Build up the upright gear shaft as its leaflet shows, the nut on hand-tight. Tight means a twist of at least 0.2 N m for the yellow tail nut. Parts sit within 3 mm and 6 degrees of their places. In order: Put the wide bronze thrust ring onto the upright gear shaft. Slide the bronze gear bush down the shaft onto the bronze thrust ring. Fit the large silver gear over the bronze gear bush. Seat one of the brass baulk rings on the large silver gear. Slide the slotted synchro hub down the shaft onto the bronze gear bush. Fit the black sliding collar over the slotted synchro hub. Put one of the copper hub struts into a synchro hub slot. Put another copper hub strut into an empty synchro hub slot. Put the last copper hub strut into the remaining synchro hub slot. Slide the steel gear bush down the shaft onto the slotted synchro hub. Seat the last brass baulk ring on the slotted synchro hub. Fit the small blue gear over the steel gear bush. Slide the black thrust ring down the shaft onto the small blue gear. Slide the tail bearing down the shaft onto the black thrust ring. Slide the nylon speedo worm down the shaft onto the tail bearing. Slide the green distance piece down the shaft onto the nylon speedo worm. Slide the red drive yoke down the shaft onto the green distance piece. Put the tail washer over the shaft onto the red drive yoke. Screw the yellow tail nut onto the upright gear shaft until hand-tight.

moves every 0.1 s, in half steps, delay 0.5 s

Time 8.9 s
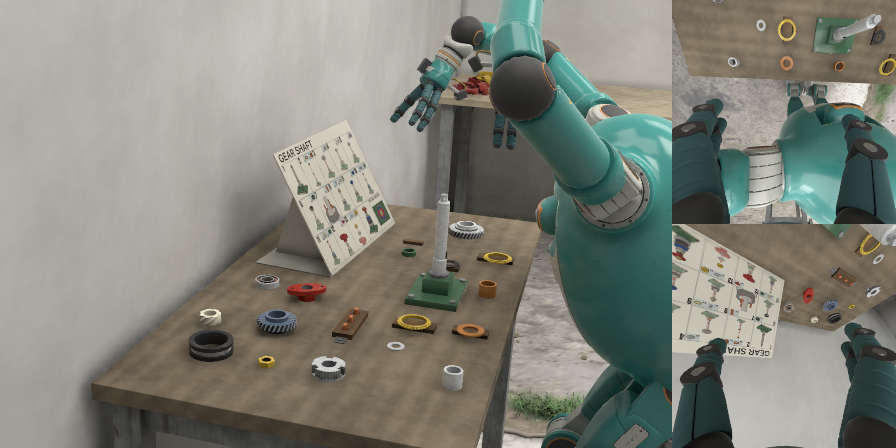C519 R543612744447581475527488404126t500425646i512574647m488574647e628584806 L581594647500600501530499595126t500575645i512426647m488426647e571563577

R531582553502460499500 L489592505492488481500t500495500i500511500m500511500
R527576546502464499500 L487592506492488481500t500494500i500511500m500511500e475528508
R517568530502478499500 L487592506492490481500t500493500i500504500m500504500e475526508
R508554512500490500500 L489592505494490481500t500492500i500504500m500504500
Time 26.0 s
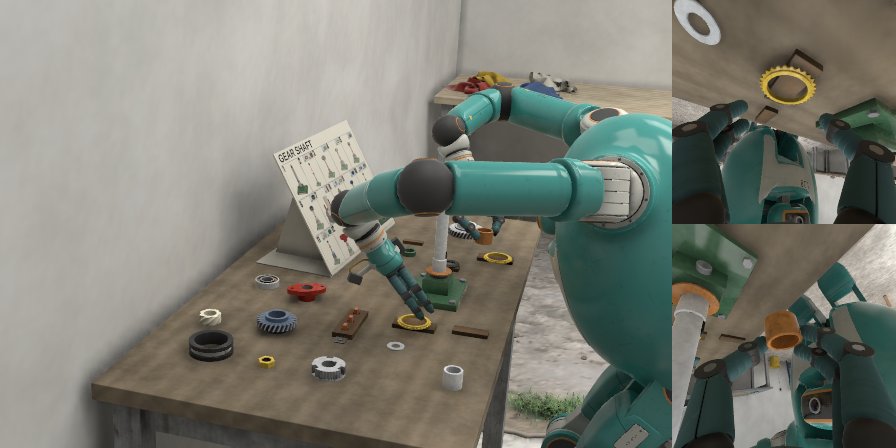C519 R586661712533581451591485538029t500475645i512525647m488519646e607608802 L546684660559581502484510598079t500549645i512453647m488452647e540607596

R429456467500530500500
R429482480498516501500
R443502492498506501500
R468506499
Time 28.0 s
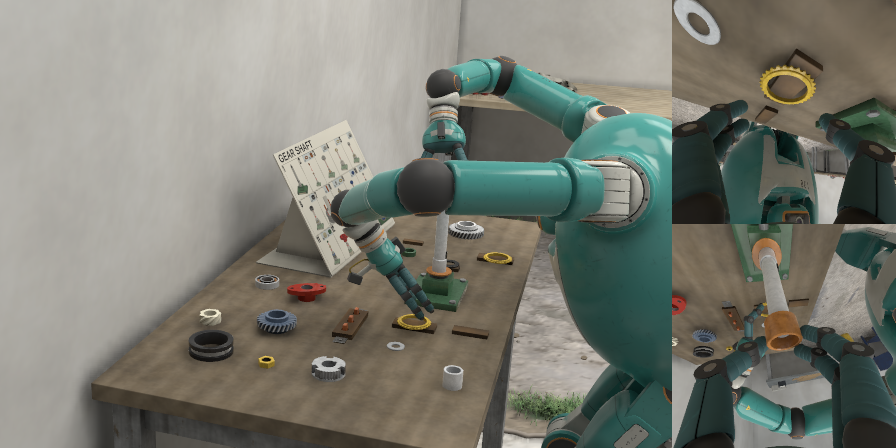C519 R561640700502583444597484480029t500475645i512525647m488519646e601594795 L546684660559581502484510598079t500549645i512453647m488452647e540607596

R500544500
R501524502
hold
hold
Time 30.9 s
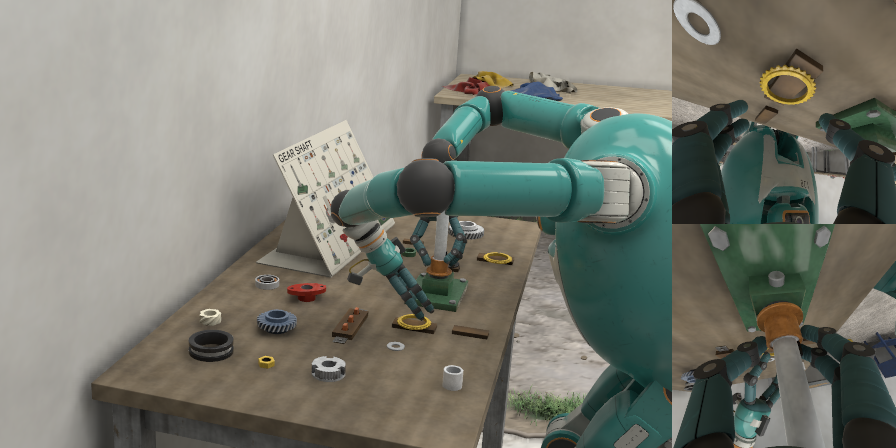C519 R562677700502582443597484480032t500474646i512526647m488519646e598612796 L546684660559581502484510598079t500549645i512453647m488452647e540607596

R499498502t500497500i500503500m500505500
R499490519t500488500i500511500m500513500
R500480542t500480500i500519500m500520500
R504474570t500476500i500524500m500524500
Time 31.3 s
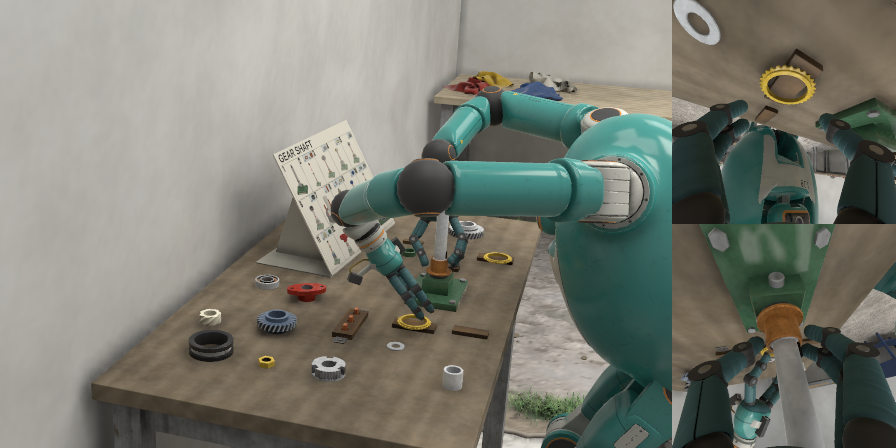C519 R562677700502582443597484480044t500468646i512531647m488528646e598612796 L546684660559581502484510598079t500549645i512453647m488452647e540607596

R510476589498500501500i500518499
R519488599497500503500
R528498600495500504500
R531506601495500504500
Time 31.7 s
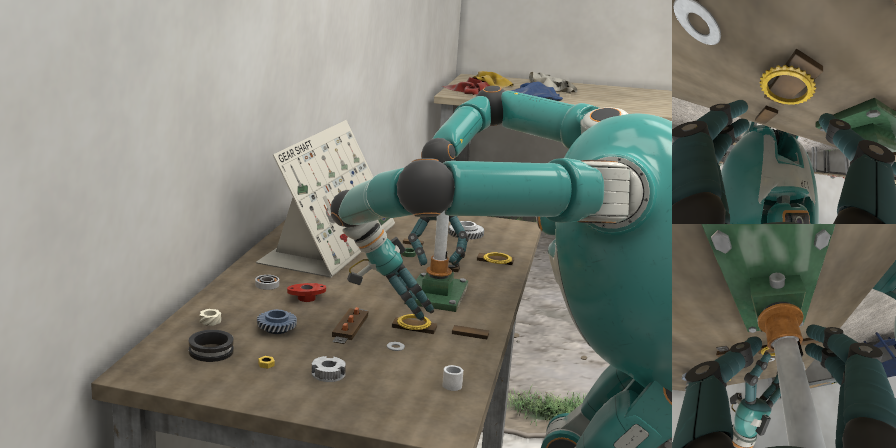C519 R562676702502582443597484480053t500465646i512534647m488534647e599611797 L546684659559581502484510598079t500549645i512453647m488452647e540607596

R533510601495500504500e588486530
R532510599495500504500e586480522
R531508597
R530508600497500503500
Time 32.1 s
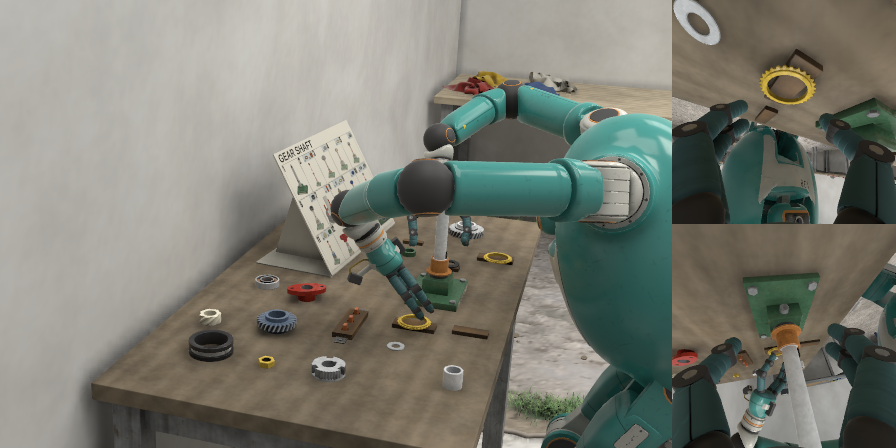C519 R564672720501582442597485480098t500442646i512557647m488556647e614609806 L546684660559581502483510598079t500549645i512453647m488452647e540607596

R535514600494500502500
R532506599495500504500
R532508599495500504500
R532510599495500504500
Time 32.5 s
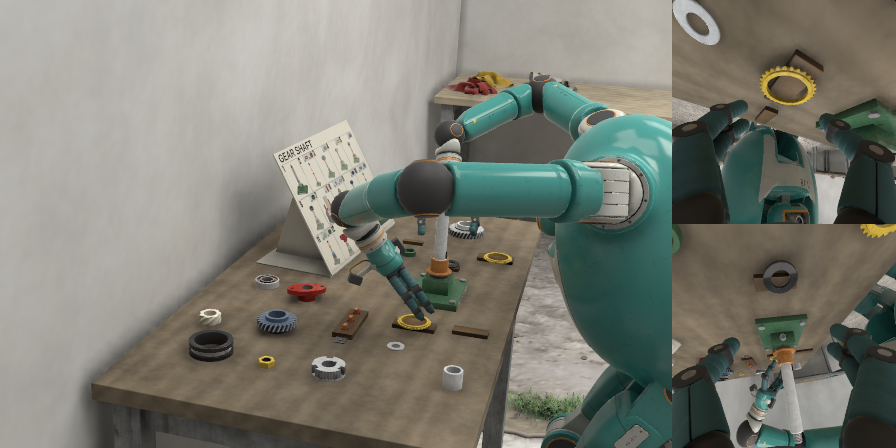C519 R571673742498579439597486480100t500441646i512558646m488557647e634606814 L546684659559581502484510598079t500549645i512453647m488452647e540607596

R532510599495500504500
R531510597495500504500
R532510599496500501500
R533512596496500501500
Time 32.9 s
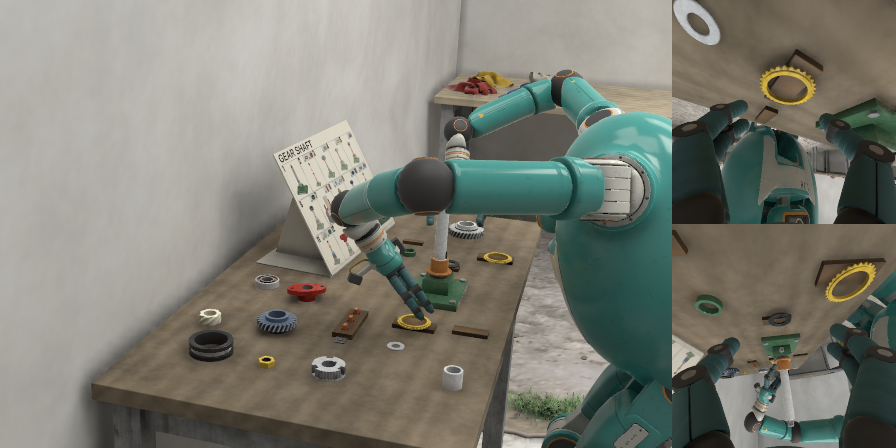C519 R578675763496576436597488480100t500441646i512558646m488558647e649603815 L546684660559581502484510598079t500549645i512453647m488452647e540607596

R529518587495500504500
R520532559
R509542529
R502528508
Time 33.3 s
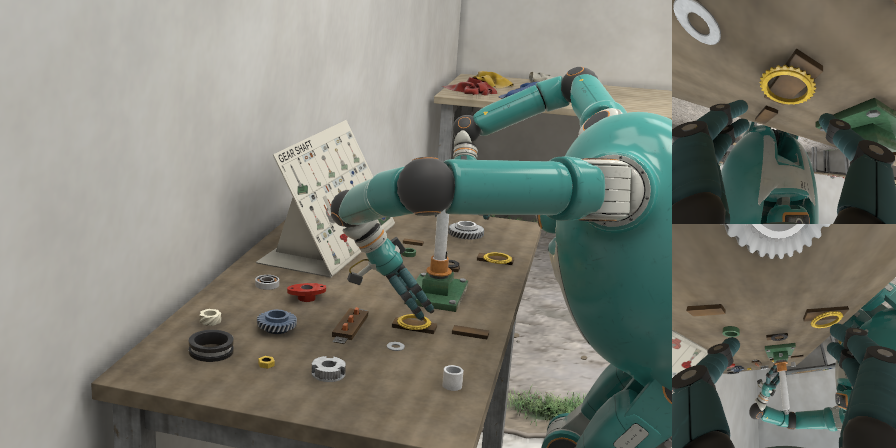C519 R585676785494573432597490480100t500441646i512558646m488558647e655601815 L546684660559581502484510598079t500549645i512453647m488452647e540606596

R501510502
hold
R500500500
R498502499t500499500i500501500m500502500e493496498
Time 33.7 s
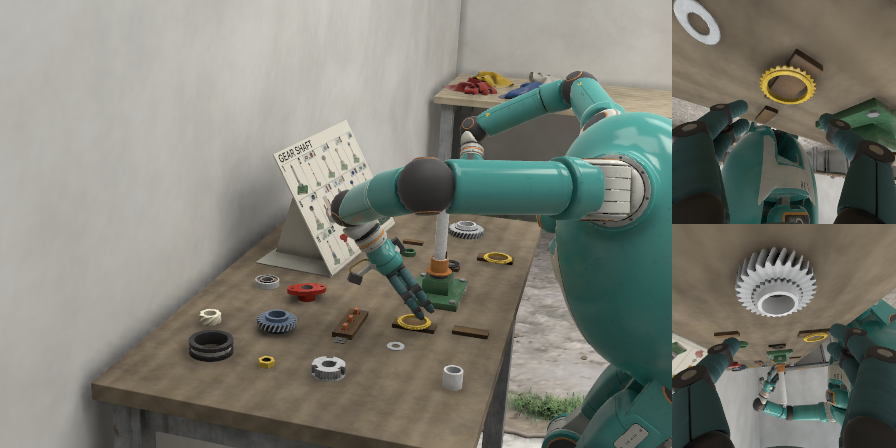C519 R592681803492571430598491480100t500441646i512558646m488558647e655604815 L546684660559581502484510598079t500549645i512453647m488452647e540606596

R495516497499500498500
R494530495t500501500i500499500m500499500
R495536497499500498500i500499500m500499500
R498536499
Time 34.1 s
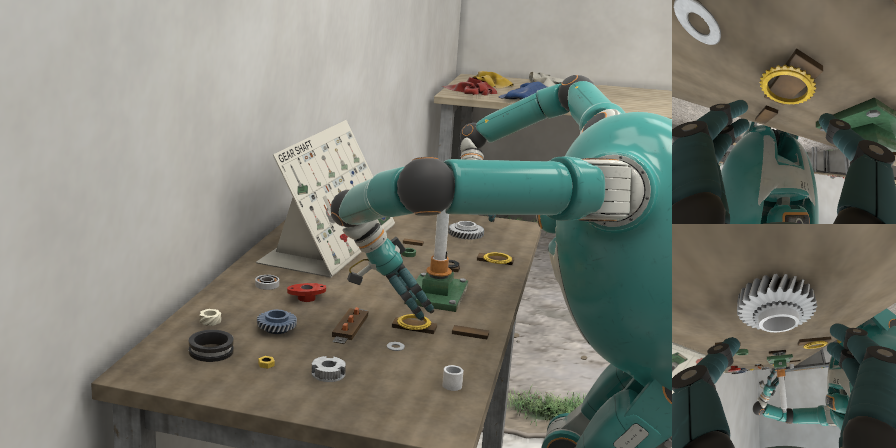C519 R592684804493571430598491480100t500441646i512558646m488558647e654606816 L546684660559581502484510598079t500549645i512453647m488452647e540606596

R500522500
R500506500
hold
Rt500503500i500495500m500496500
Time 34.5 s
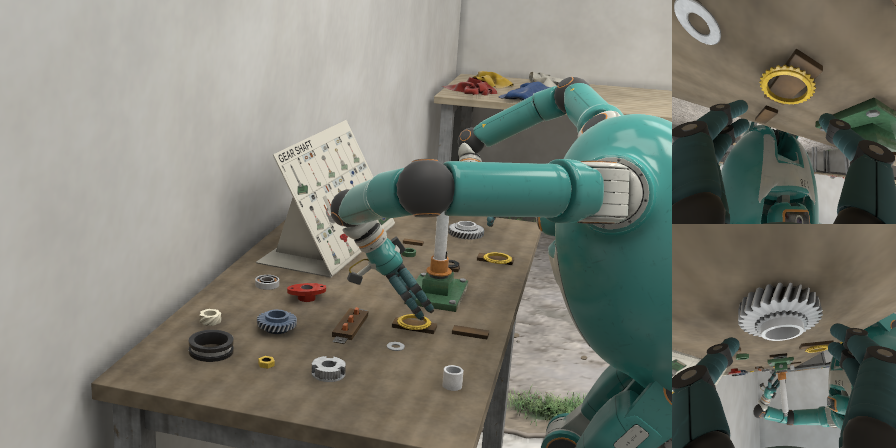C519 R591689804493571429598490481101t500441646i512558646m488558647e652607816 L546683660559581502484510598079t500549645i512453647m488452647e540607596

Rt500511500i500488500m500488500
Ri500488500
Rt500509500i500488500m500488500
Rt500498500i500496500m500499500
Rt500508500i500489500m500494500
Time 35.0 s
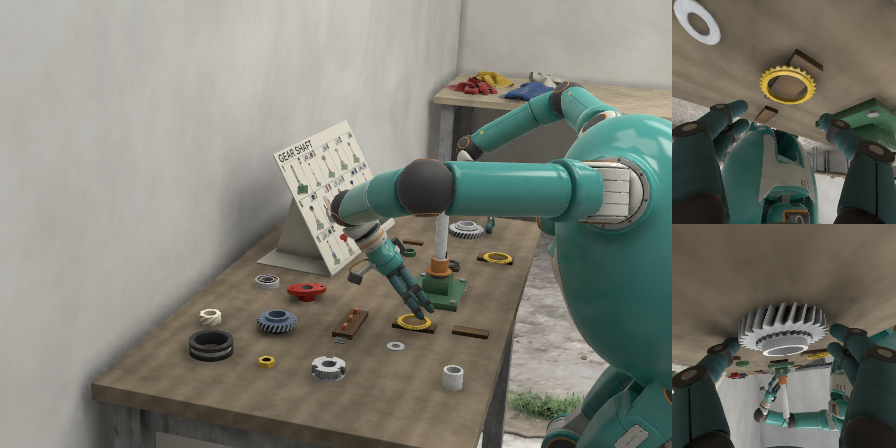C519 R591693804494571429598489481100t500441646i512558646m488558647e650610816 L546684660559581502484510598079t500549645i512453647m488452647e540607596

Rt500519500i500481500m500488500
Rt500524499i500479500m500484499
Rt500526498i500473498m500483498
Rt500527496i500470497m500487497
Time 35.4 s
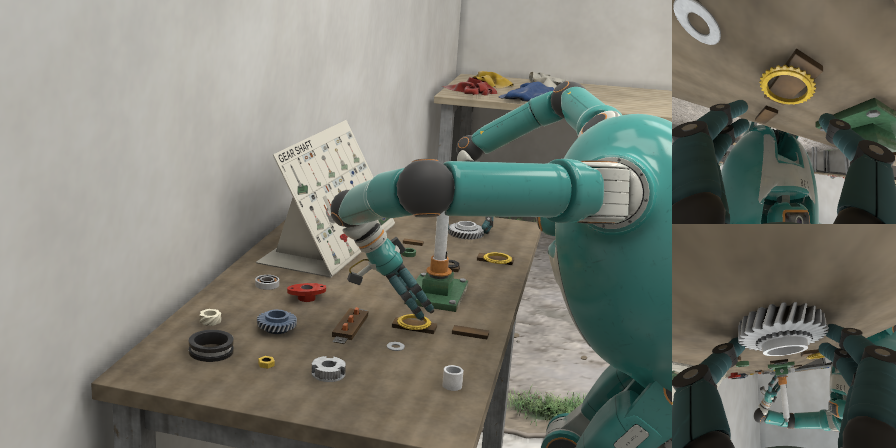C519 R591693804494571429598489481084t500448646i512551646m488547647e650610816 L546684660559581502484510598079t500549645i512453647m488452647e540607596

Ri500467497
hold
Ri500467496
R500496500
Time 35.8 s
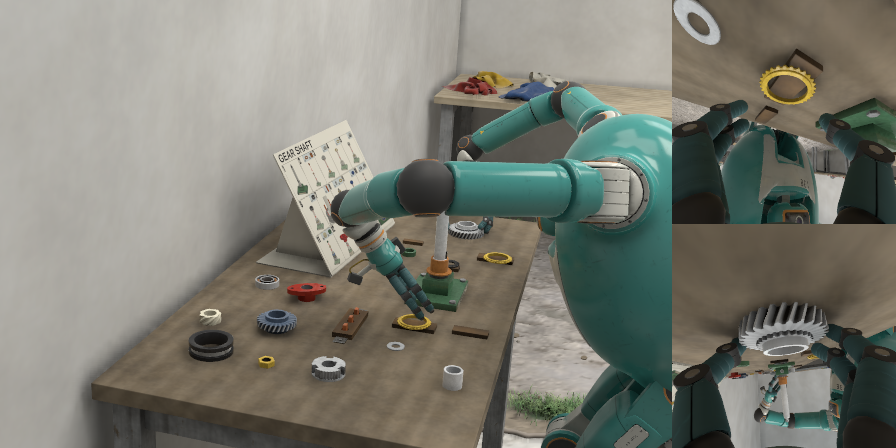C519 R591693804493571429598490480077t500450646i512552646m488536647e650610816 L546684660559581502484510598079t500549645i512453647m488452647e540607596

R500478500
R498456494
R491434471
R484424446
R478426427
R475434416
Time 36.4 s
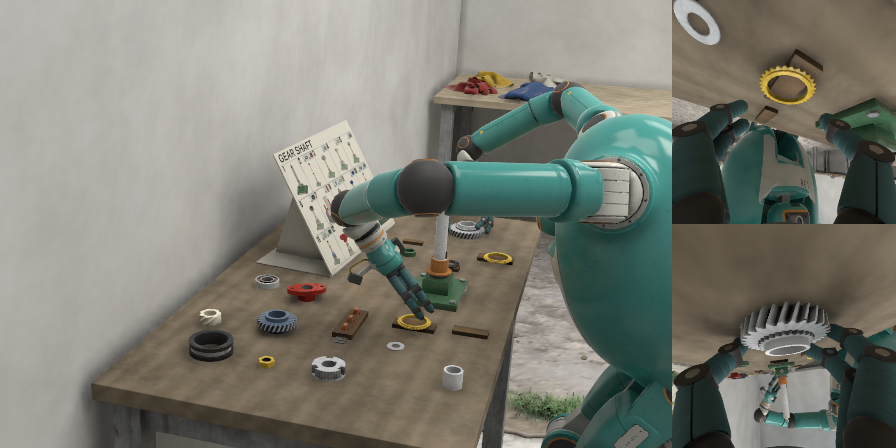C519 R591693804494571429597489481073t500452646i512552646m488531645e650610816 L546684660559581502484510598079t500549645i512453647m488452647e540607596

R476440413
R476440413
R476440413
R474438414499500502500
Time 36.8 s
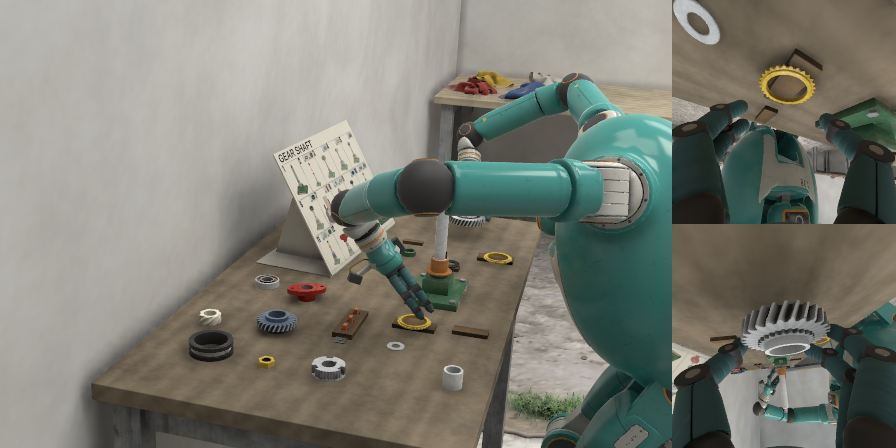C519 R589681797494571430598489481073t500452646i512552646m488531645e654604815 L546684660559581502484510598079t500549645i512453647m488452647e540607596

R475440416
R476440413
R476440413e468494499
R474440414
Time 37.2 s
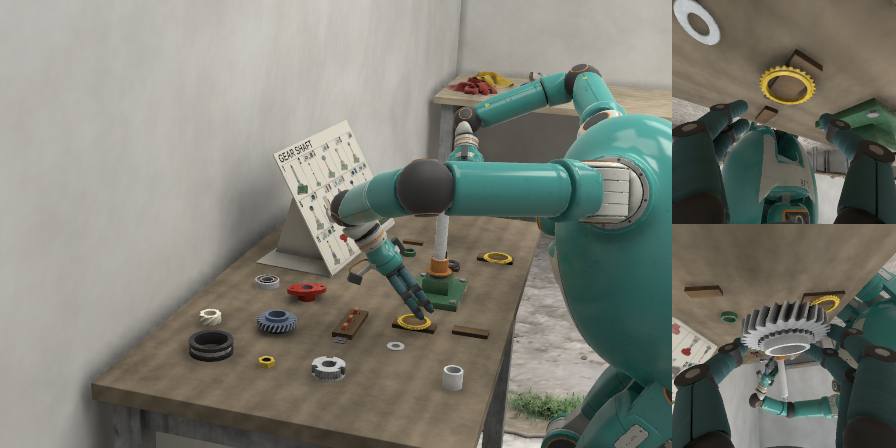C519 R584668779494571430598489480073t500452646i512552646m488531645e657599814 L546684660559581502484510598079t500549645i512453647m488452647e540607596

R473440412
R475440411
R476440413498500501500
R476444413
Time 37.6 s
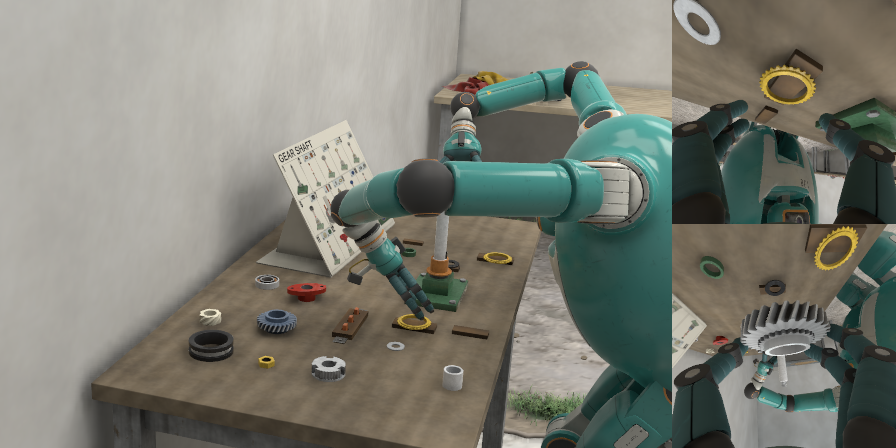C519 R578655759493571430598490481073t500452646i512552646m488531645e654598814 L546684660559581502484510598079t500549645i512453647m488452647e540607596

R475452409
R473462404e420490476
R472474400m500494499e413488468
R471488404e414492463
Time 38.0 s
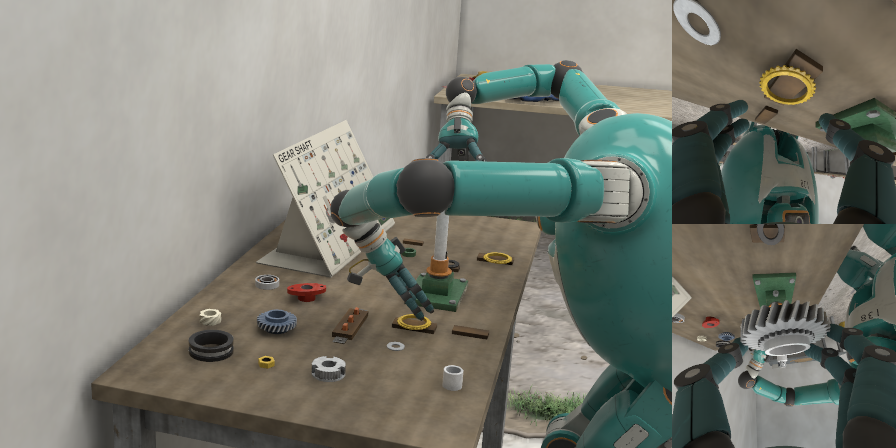C519 R572643740493571430598490481073t500452646i512552646m488531645e643597814 L546684660559581502484510598079t500549645i512453647m488452647e540607596

R476498422e431496466
R483502444e452494473
R491500471
hold
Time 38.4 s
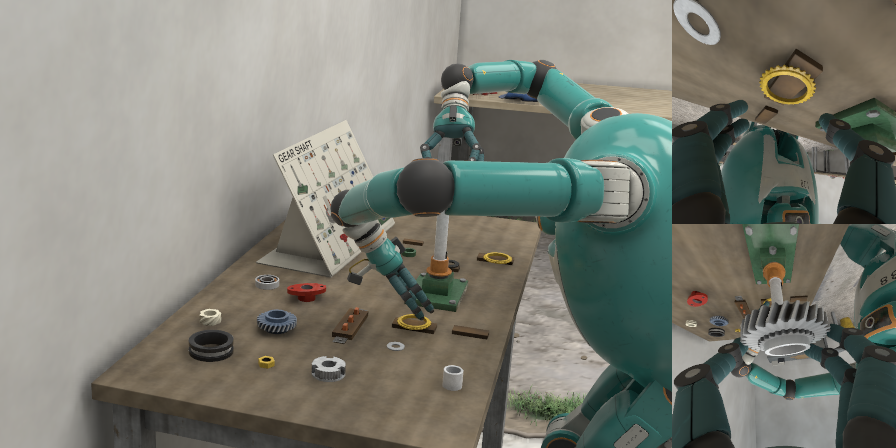C519 R567633720493571430598491481073t500452646i512552646m488531645e626596810 L546684660559581502484510598079t500549645i512453647m488452647e540607596

hold
hold
R502510501
R502522501501500498500
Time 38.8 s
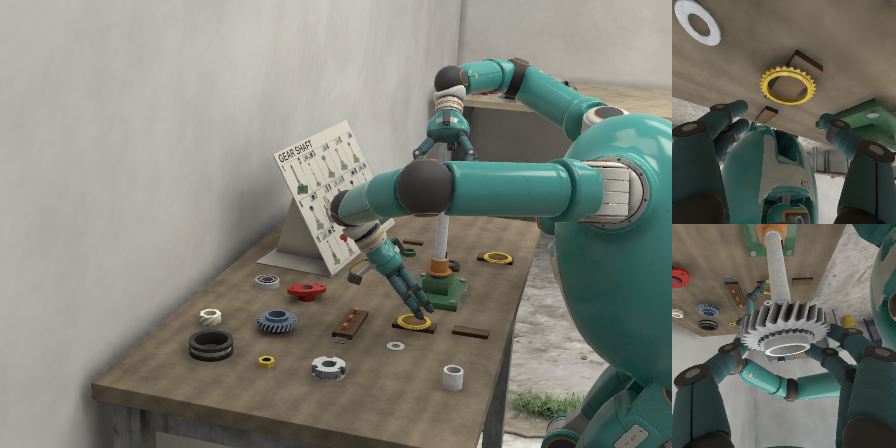C519 R561632702493571430598491481073t500452646i512552646m488531646e611595802 L546684660559581502484510598079t500549645i512453647m488452647e540607596

R502528501503500497500
R500526500504500499500
R500524500
R501522502502500499500
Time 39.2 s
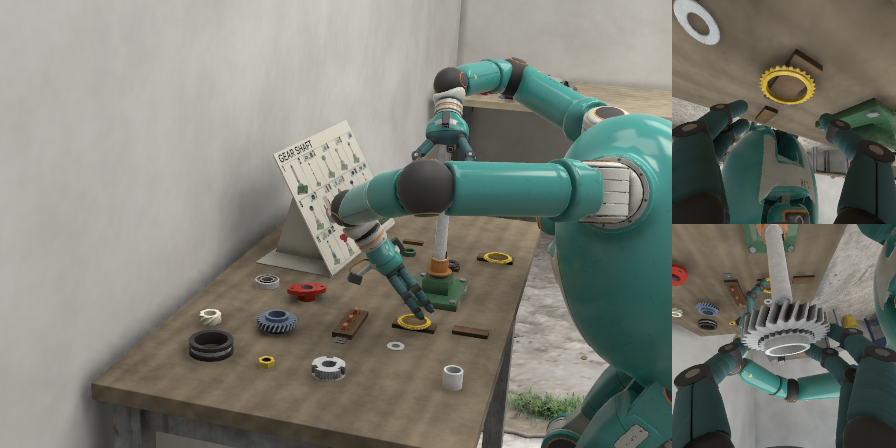C519 R561632701493571430598491480073t500452646i512552646m488531646e610595802 L546684660559581502484510598079t500549645i512453647m488452647e540607596

R502532501
R502544499
R500562500
R501574502
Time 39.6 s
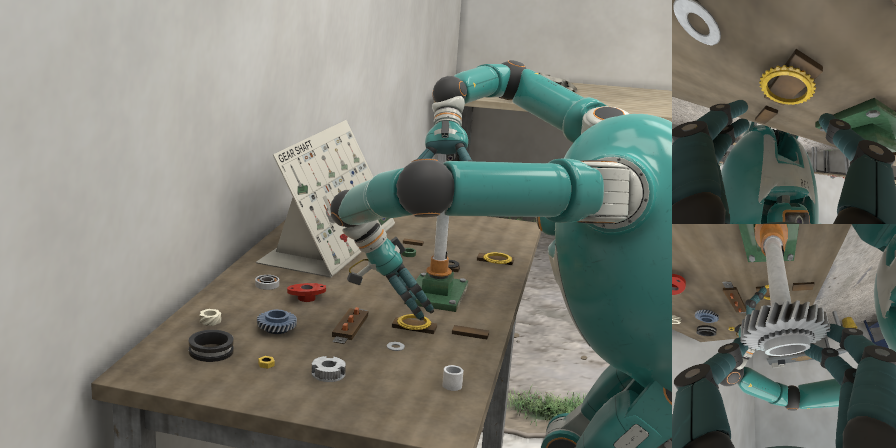C519 R561639701494572431598490480073t500452646i512552646m488531646e609597802 L546684660559581502484510598079t500549645i512453647m488452647e540607596

R501580502
R500574500
R500560500
R501542502
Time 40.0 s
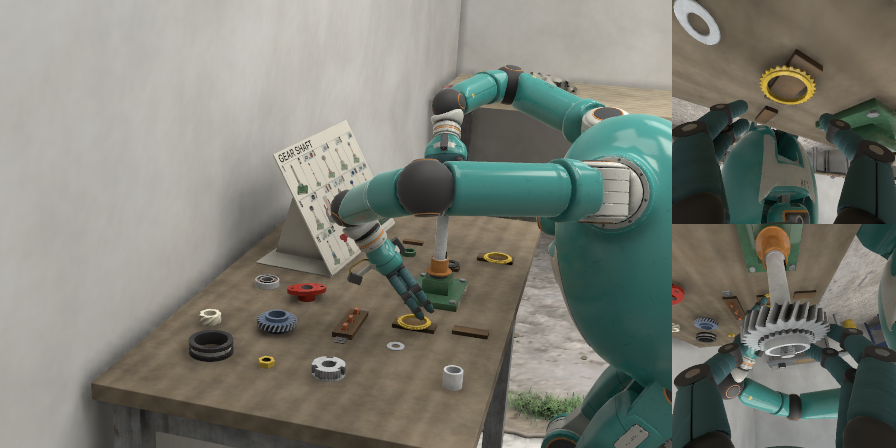C519 R561646701494573432598490480073t500452646i512552646m488531646e608600802 L546684660559581502484510598079t500549645i512453647m488452647e540607596

R501520502
hold
hold
hold
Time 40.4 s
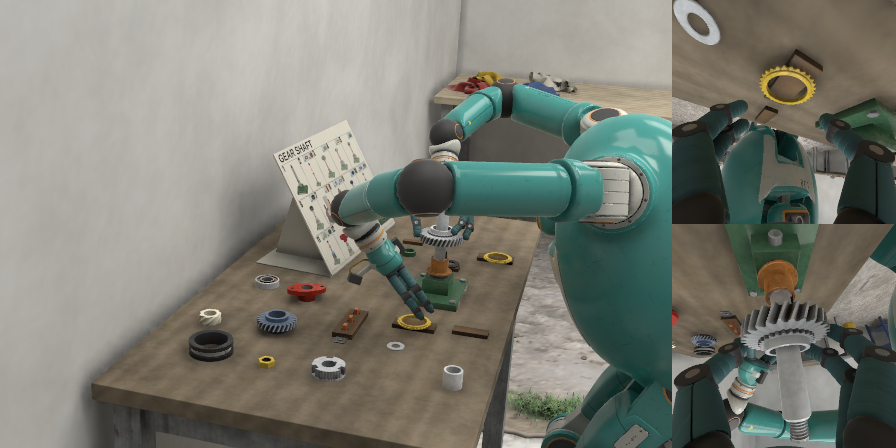C519 R562664701494573431598490481073t500452646i512552646m488531646e606609802 L546684660559581502484510598079t500549645i512453647m488452647e540607596

hold
R500502500e500494500
R500510500502500499500
R500510500
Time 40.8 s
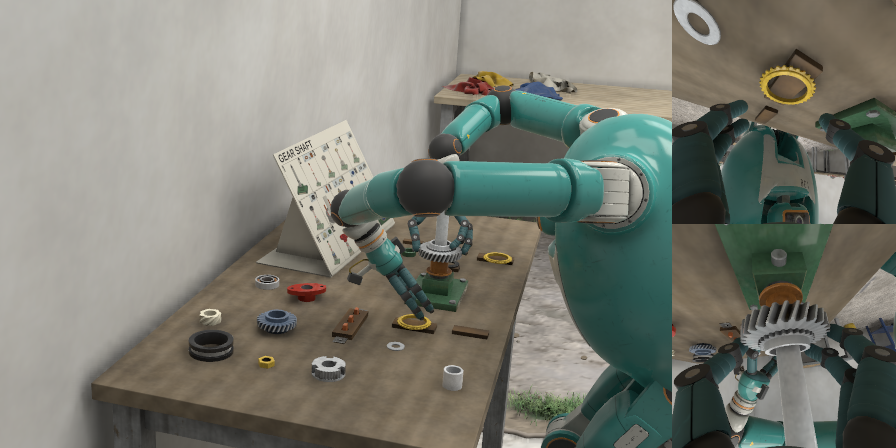C519 R562670701494573432598490481073t500452646i512552646m488531646e606612802 L546684660559581502484510598079t500549645i512453647m488452647e540607596

R502510501
hold
hold
hold
R500506500t500535493i500461494m500487498
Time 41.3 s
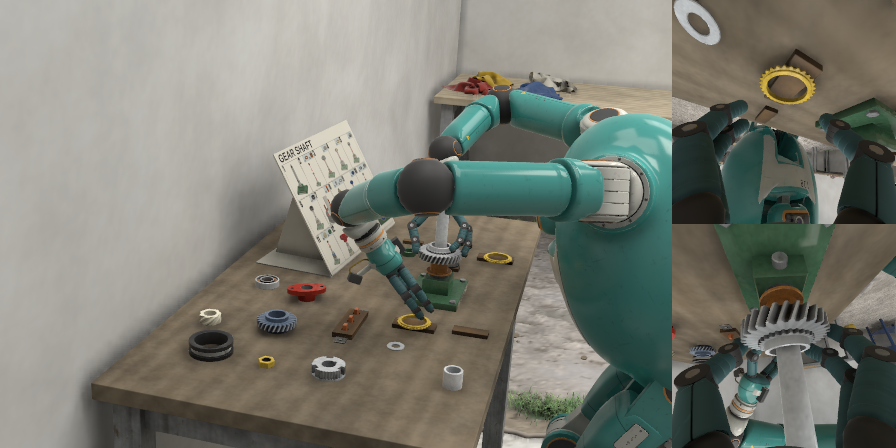C519 R562672701494573432598490481073t500452646i512552646m488531646e605612801 L546684660559581502484510598079t500549645i512453647m488452647e540607596

R500512500t500537492i500459493m500485497
R501516502t500538492m500484497
R501516502i500458493
hold
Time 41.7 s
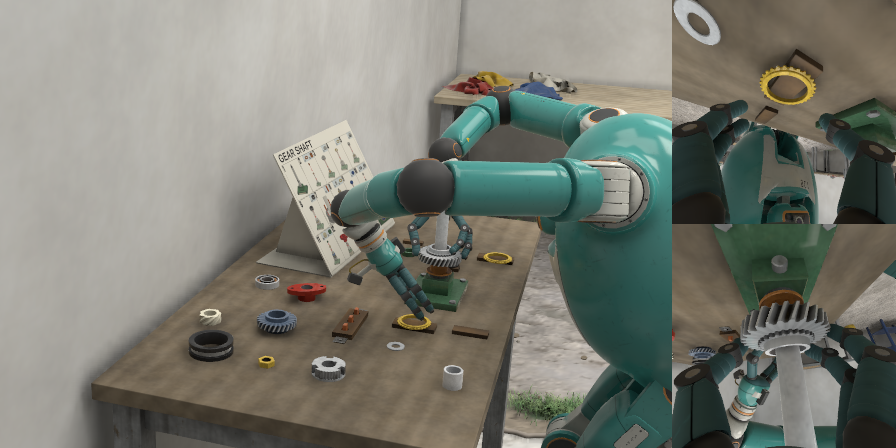C519 R562672701494573432598490480073t500452646i512552646m488531646e605612801 L546684660559581502484510598079t500549645i512453647m488452647e540607596

hold
hold
R501514502496500501500
R501518502492500502500
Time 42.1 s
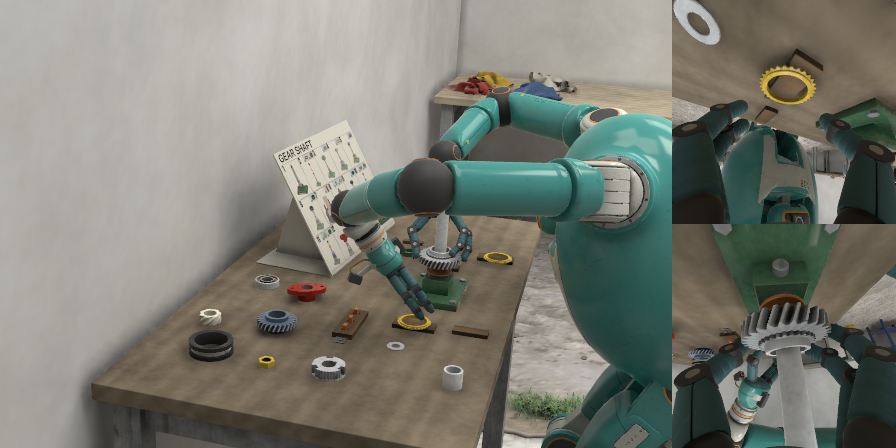C519 R562674701494573432598490480072t500453645i512553646m488531646e605613801 L546684660559581502484510598079t500549645i512453647m488452647e540607596

R501514502494500500500
hold
R501508502
hold
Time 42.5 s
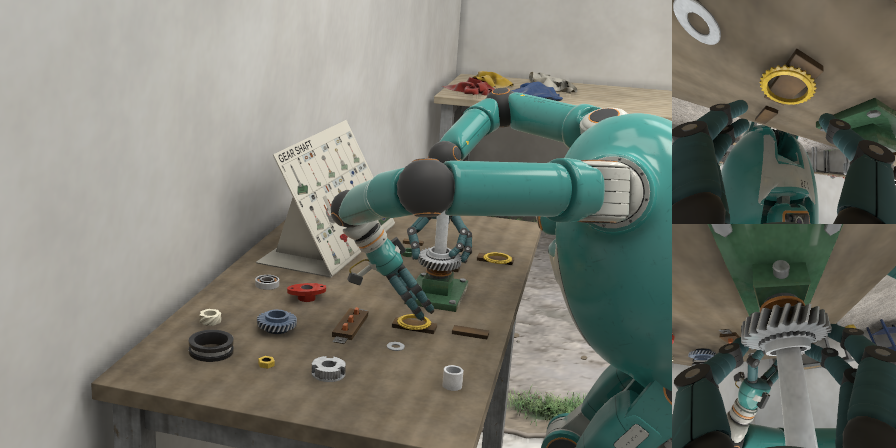C519 R562674701494573432598490480072t500453645i512553646m488531646e605613801 L546684659559581502484510598079t500549645i512453647m488452647e540607596

hold
R501514502500500500500
R501522502
R501526502498500501500
